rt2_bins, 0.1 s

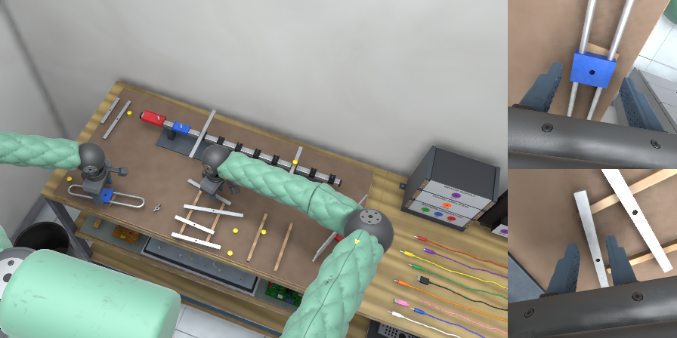R 669 193 55, 0 0 -100, -100 4 0, 32. L 475 500 63, 0 0 -100, -95 -30 0, 68. Camera 48 -202 1455, 47 21 -86, 50 -86 7

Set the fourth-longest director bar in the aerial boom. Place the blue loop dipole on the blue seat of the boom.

0 128 128 128 128 128 128 181 128 128 128 128 128 128 97
